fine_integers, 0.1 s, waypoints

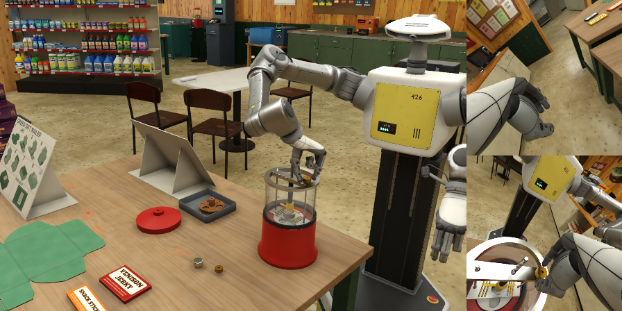R 596 -109 294, 0 1 -100, -83 55 1, 17, tips 15 28 134, 16 73 135, 7 49 68, -11 47 60. L 600 275 204, 0 0 -100, -99 -17 0, 30, tips 15 -27 134, 25 -73 135, 7 -74 135, -11 -44 71. Base. Camera 1569 411 794, -72 -59 -37, -64 77 0
59560,-10858,29352,-14802,27649,143,1671,1489,2793,13362,1644,7313,13452,745,4853,6815,-1075,4708,6016,60030,27542,20367,-24000,20236,34,3000,1471,-2731,13449,2530,-7317,13517,675,-7385,13536,-1079,-4376,7126,0,0,0

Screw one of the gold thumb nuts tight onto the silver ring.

59560,-10858,29352,-25388,18577,-109,1794,1515,2696,13337,1644,7413,13552,645,4755,7804,-1070,4515,6881,59972,27540,20413,-23975,20196,-18,3040,1462,-2657,13382,2581,-7237,13517,674,-7375,13527,-1081,-4375,7135,16,-58,0
